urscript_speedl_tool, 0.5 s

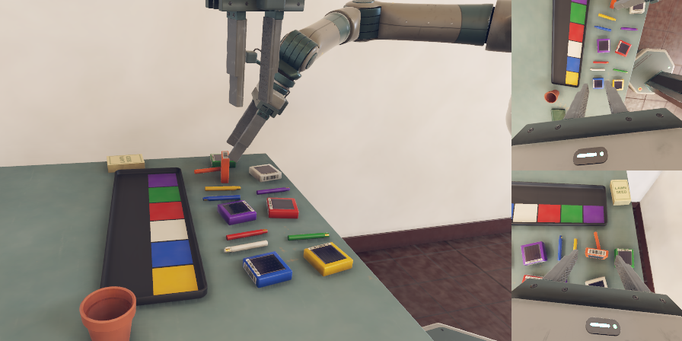R -30 333 918, -49 87 -4, -9 0 100, 90. L 2 138 608, 0 100 5, 84 -3 54, 40. Camera 412, 2 39 92, 100 -6 0

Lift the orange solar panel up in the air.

speedl(in_tool([-0.001, 0.001, 0.058, 0.01, 0.01, -0.01]), a=5) # right
rq_move(76) # right
speedl(in_tool([0.000, 0.000, 0.000, 0.00, 0.00, 0.00]), a=5) # left
rq_move(176) # left
